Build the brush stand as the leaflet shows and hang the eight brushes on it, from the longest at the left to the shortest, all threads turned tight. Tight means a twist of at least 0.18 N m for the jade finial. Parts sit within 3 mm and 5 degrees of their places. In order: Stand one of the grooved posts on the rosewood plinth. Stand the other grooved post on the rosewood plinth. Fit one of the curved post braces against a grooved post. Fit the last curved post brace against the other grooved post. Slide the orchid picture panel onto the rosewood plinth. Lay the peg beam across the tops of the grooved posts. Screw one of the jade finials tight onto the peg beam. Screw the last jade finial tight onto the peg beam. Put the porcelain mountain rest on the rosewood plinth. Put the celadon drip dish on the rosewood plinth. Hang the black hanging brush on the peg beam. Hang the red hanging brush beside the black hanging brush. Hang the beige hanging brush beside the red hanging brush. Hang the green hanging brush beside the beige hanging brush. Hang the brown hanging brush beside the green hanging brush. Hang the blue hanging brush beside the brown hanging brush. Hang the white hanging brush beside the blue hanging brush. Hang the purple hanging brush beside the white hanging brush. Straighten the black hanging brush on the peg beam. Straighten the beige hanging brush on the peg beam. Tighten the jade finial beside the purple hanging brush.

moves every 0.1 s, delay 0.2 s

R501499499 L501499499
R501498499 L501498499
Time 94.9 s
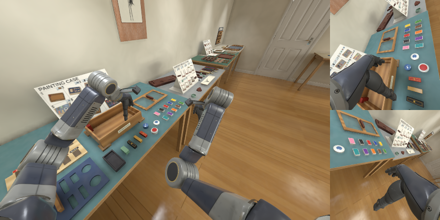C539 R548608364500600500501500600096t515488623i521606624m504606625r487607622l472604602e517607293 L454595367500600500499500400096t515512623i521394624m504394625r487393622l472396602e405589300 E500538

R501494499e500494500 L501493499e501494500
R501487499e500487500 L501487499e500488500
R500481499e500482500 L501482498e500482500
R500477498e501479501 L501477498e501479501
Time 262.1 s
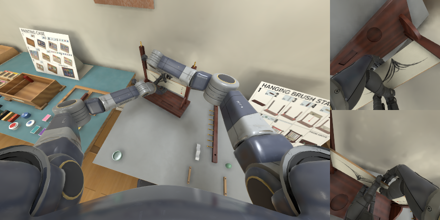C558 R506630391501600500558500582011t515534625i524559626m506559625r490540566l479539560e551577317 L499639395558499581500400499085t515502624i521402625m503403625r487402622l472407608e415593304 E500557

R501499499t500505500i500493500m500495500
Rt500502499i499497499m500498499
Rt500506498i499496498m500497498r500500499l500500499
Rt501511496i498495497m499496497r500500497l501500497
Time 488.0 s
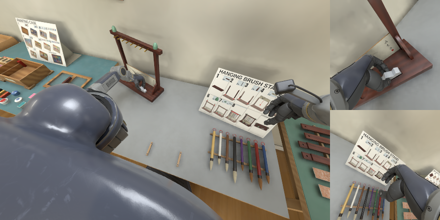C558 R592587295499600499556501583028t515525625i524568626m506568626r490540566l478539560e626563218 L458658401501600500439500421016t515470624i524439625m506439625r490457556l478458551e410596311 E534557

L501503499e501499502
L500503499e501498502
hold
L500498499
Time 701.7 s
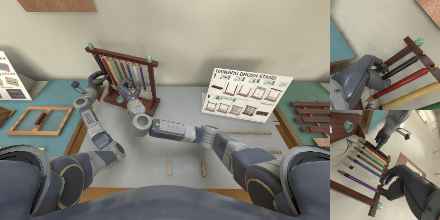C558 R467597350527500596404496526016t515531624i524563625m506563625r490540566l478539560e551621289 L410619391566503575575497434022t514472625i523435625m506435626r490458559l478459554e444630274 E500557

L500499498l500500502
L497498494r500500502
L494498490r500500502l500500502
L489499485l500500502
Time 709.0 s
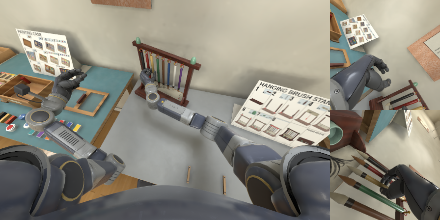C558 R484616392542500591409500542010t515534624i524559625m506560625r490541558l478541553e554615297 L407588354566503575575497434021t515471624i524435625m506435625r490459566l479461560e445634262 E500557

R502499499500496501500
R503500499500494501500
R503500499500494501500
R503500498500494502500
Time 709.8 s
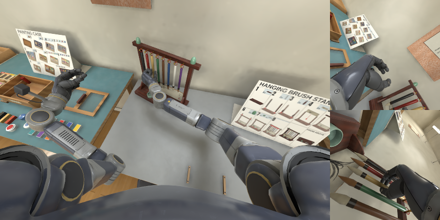C558 R484616392530502595405497530010t515534624i524559625m506560625r490541558l478541553e560616295 L407588354566503575575497434021t515471624i524435625m506435625r490459566l479461560e444634262 E500557

R501501499
hold
hold
hold
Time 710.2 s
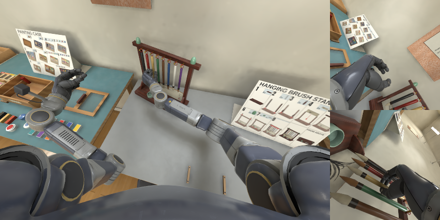C558 R485617392529502596404497529010t515534624i524559625m506560625r490541558l478541553e561616294 L407588354566503575575497434021t515471624i524435625m506435625r490459566l479461560e444634262 E500557

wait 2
Rt501503499i500498499m500498499
Rt501500500i500499500m500499500
Rt500499500i500502500m500502500
Rt500498500i500503500m500503500
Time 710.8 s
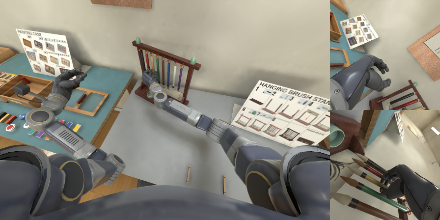C558 R485617392529502596404497529011t515533624i524559625m506560625r490541558l478541553e561616294 L407588354566503575575497434021t515471624i524435625m506435625r490459566l479461560e444634262 E500557

Rt500496500i500504500m500504500
Ri500504500m500503500r500500501l500500501
Rr500498503l501498502
Rl500499504
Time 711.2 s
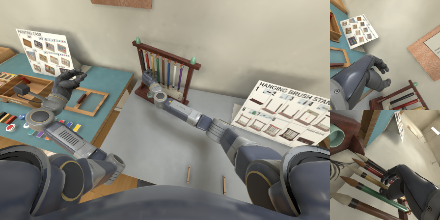C558 R485617392529502596404497529017t515531624i524563625m506563625r490541558l478541553e561616294 L407588354566503575575497434021t515471624i524435625m506435625r490459566l479461560e444634262 E500557

R500499496r500498503l500500503
R499499492r500500502l500500503
R497499486r500500502
R495499481r500500502
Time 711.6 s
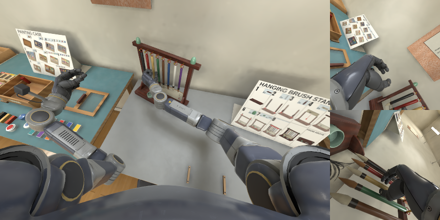C558 R484617391529502596404497529020t515529624i524565625m506564625r490539562l478540557e561616294 L407588354566503575575497434021t515471624i524435625m506435625r490459566l479461560e444634262 E500557

R494499477r500500502l501500501
R494499473
R494499473r500501501l500500501
R494499476r500501501l500499501
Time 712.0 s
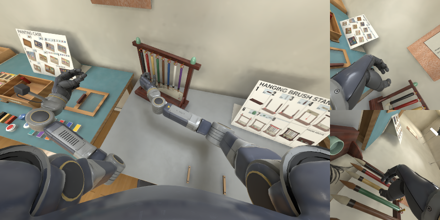C558 R482617383529502596404497529020t515529624i524565625m506564625r490539564l479540559e561619291 L407588354566503575575497434021t515471624i524435625m506435625r490459566l479461560e444634262 E500557

R496498483r500501501
R498499491
Rr500500501
hold
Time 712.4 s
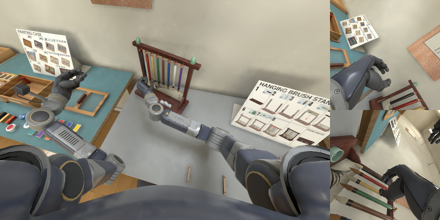C558 R479616374529502596404497529020t515529624i524565625m506564625r490540566l478539560e560622287 L407588354566503575575497434021t515471624i524435625m506435625r490459566l479461560e445634262 E500557

hold
R505493498496500503500t500492500i500508500m500508500e504497503
R510486496492500505500
R513481495489500507500
R516478495486499508500
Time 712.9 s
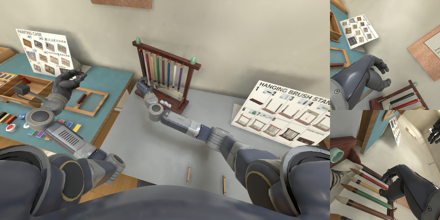C558 R480616374529505596404496529024t515527625i524567625m506566625r490540566l478539560e561622287 L407588354566503575575497434021t515471624i524435625m506435625r490459566l479461560e445634262 E500557

R517476494485499509500
R517476493485499509500
R516476493484499509500
R517476493484499510500
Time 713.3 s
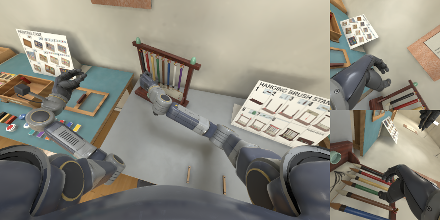C558 R486608372526527593405491529036t515521624i524572625m506572625r490540566l478539560e565620289 L407588354566503575575497434021t515471624i524435625m506435625r490459566l479461560e445634262 E500557

R517475493484500510500
R518473493484501510500
R518472491485502510500
R519471490485503510500e505480517
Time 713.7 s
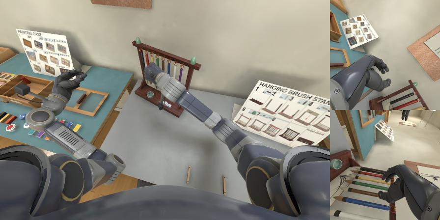C558 R493598368519551584406484531036t515521624i524573625m506572625r490540566l478539560e569615294 L407588354566503575575497434021t515471624i524435625m506435625r490459566l479461560e444634262 E500557

R519469490485504509500
R520467490485505509500
R519468490486506510500
R519469491486507510500
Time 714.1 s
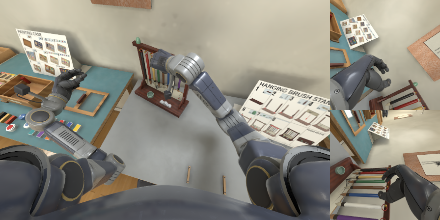C558 R501584363512573567411477540036t515521624i524573625m506572625r490540566l478539560e571604303 L407588354566503575575497434021t515471624i524435625m506435625r490459566l479461560e444634262 E500557

R520471492487508509500
R520473493488510508500
R520475494488512507500
R519476494489513506500
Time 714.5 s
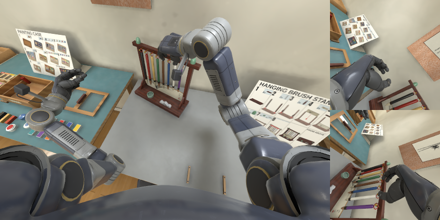C558 R510572359507586550420474555036t515521624i524573625m506572625r490540566l478539560e570595309 L407588354566503575575498434021t515471624i524435625m506435625r490459566l479461560e444634262 E500557

R519478496490513506500
R519482498490514506500e507476507
R519488502490514505500e516478504
R519494506491515505500e515480502
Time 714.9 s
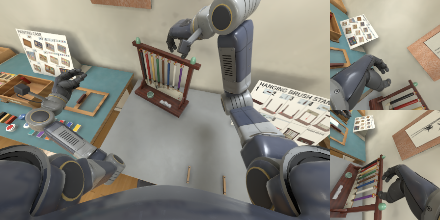C558 R518562357505594534435477573036t515521624i524573625m506572625r490540566l478539560e571584313 L407588354566503575575497434021t515471624i524435625m506435625r490459566l479461560e444634262 E500557

R518502510491515504500e517488499
R517507513491515504500e516489498
R517509515492516504500e515490497
R517509515493516503500e514490497
